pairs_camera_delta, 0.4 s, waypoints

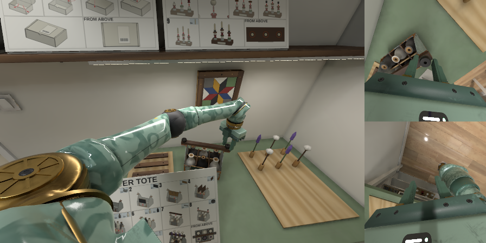R 517 459 77, 2 83 55, -73 39 -56, 48. L 229 119 643, 0 83 56, 51 48 -71, 35. Base. Head 42 34. Camera 1464, 0 -83 -56

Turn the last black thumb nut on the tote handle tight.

R: position x=+0 y=+0 z=+0 grip=+1 | L: position x=-1 y=+1 z=-1 rotation rx=+0.0 ry=+41.5 rz=+28.0 grip=-35 | base forward=+0 left=+0 turn_left=+0.0
